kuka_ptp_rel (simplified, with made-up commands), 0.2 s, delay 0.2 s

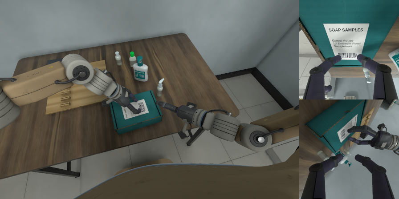R joints 39 55 -108 131 44 -31 2, 346 -136 154, 72 56 -41, -2 62 79, 27, tips 0 -22 146, 0 21 147. L joints 71 5 -89 71 -56 -7 -26, 409 -40 89, 4 -47 -88, 100 10 0, 36, tips 0 27 146, 0 -26 146. Torso joints 537. Base. Head -14 57. Camera 86 -19 632, 52 -13 -84, -25 -97 0

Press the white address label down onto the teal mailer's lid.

R: GRIP(27.6)
L: PTP_REL {A1 -0.61, A2 -0.83, A3 -0.57, A4 -1.83, A5 0.91, A6 0.31, A7 -1.01}
L: GRIP(36.7)
